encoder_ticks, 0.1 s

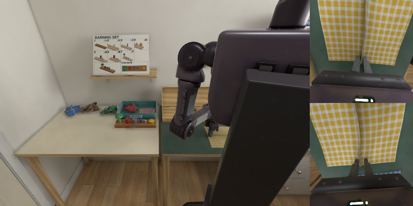R joints 54 14 -87 59 -65 -26 13, 475 -66 813, 0 0 -100, 91 42 0, 16. L joints -9 4 -14 94 -13 -84 -38, 382 136 813, 0 0 -100, -91 -42 0, 8. Torso joints 878. Base. Camera -458 94 1482, 76 43 -48, 48 -88 -2
2665,2208,1058,2719,1308,1755,2198,16,1942,2091,1887,3118,1905,1096,1614,8,878,0,0,2048

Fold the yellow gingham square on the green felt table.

2664,2206,1056,2713,1312,1757,2193,8,1943,2091,1886,3113,1906,1099,1614,9,878,0,0,2048
